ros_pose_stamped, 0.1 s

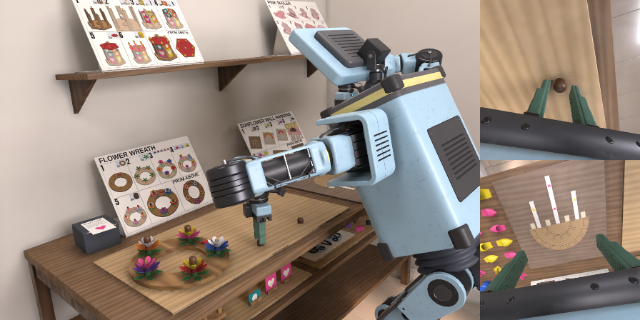R 424 -370 285, 0 0 -100, 0 100 0, 110. L 333 307 36, 0 0 -100, -86 50 0, 32. Base. Camera -467 1177 600, 68 -69 -26, -72 -69 -6
right_pose: {position: {x: 0.4241, y: -0.3699, z: 0.2852}, orientation: {x: 0.000, y: 1.000, z: 0.000, w: 0.001}}
right_gripper: {position: 0.1100}
left_pose: {position: {x: 0.3330, y: 0.3072, z: 0.0357}, orientation: {x: -0.498, y: 0.867, z: 0.002, w: 0.000}}
left_gripper: {position: 0.0320}
base: {forward: 0.0000, left: 0.0000, turn_left: 0.000}

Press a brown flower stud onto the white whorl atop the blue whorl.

right_pose: {position: {x: 0.4241, y: -0.3699, z: 0.2852}, orientation: {x: 0.000, y: 1.000, z: 0.000, w: 0.000}}
left_pose: {position: {x: 0.3330, y: 0.3072, z: 0.0287}, orientation: {x: -0.497, y: 0.868, z: 0.002, w: 0.000}}
base: {forward: -0.0001, left: 0.0002, turn_left: 0.000}
